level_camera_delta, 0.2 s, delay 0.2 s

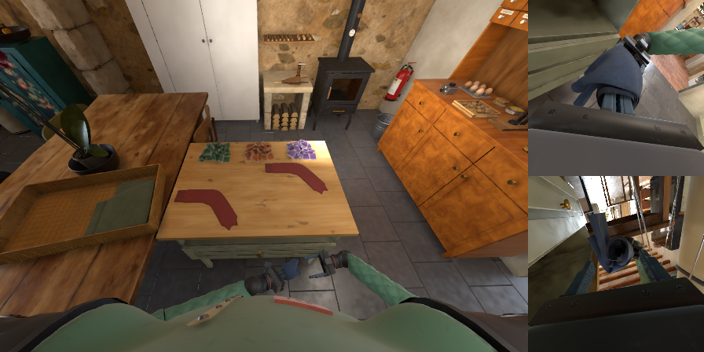R 232 1024 239, -98 0 -19, 19 0 -98, 79. L 126 999 211, 85 37 37, 51 -37 -78, 4. Base. Head 0 50. Camera 1609, 0 77 64, 100 0 0

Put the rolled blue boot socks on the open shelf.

R491502493497498511516 L502499493494502497496 B500500500
